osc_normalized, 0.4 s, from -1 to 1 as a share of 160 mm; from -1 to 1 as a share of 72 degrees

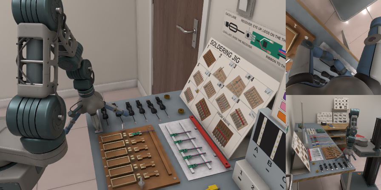R 321 228 799, 13 3 -99, -20 98 0, 9, tips 0 -14 128, 124 0 138, 0 14 127, -124 0 138. Base. Camera 454 -601 1459, 5 84 -53, 100 -7 -2

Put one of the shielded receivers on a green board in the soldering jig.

[0.000, 0.000, 0.000, 0.000, 0.000, 0.000, 1.00, 0.000, 0.045, -0.001, 0.000, 0.000, 0.000, 0.000, -0.042, 0.002, 0.000, 0.000, 0.000, 0.000, 0.000, 0.000]
